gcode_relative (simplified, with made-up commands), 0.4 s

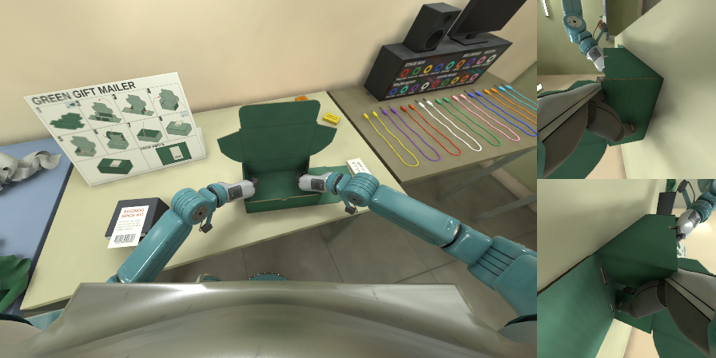R 492 -134 21, 76 0 -65, -4 100 -5, 0, tips 15 39 125, 21 52 126, 5 50 123. L 447 81 41, 71 2 -70, -13 99 -10, 8, tips 15 -38 123, 22 -61 124, 5 -61 125. Base. Head 0 57. Camera 131 1 565, 54 0 -84, 0 -100 0

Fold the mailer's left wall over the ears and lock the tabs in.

T2 G91 G1 X0.0 Y0.0 Z0.0 A0.0 B0.0 C0.0 S0.0
T2 M100 (thumb) 0.4 -1.5 -1.1
T2 M100 (index) -0.2 1.0 -0.5
